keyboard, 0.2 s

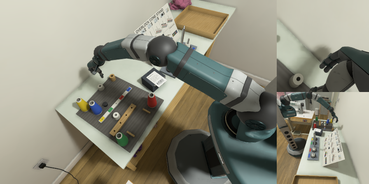R -337 686 599, 1 100 0, -84 1 54, 52, tips 15 13 125, 21 80 126, 4 80 125. Base. Camera 1636, -10 83 54, 99 11 0

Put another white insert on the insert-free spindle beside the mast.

> a14 f36 s7 q1 x1
